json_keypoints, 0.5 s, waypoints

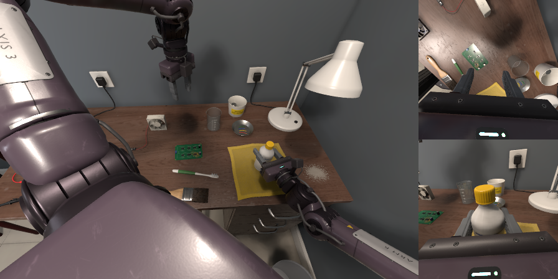R 526 152 824, 48 86 -13, 87 -49 0, 51. L 422 467 989, 0 0 -100, 100 10 0, 56. Camera 112 53 1345, 47 42 -78, 67 -74 0
{"right": {"points": [468.1, 47.8, 839.6, 495.2, 168.9, 823.5, 557.3, 134.1, 823.8]}, "left": {"points": [422.6, 467.1, 1109.1, 459.9, 470.4, 989.0, 384.7, 463.0, 989.2]}}

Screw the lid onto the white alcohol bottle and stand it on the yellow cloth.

{"right": {"points": [467.9, 47.5, 838.8, 480.6, 176.7, 822.6, 571.5, 125.9, 822.9]}, "left": {"points": [422.5, 467.2, 1109.2, 459.9, 470.5, 989.1, 384.7, 463.1, 989.3]}}
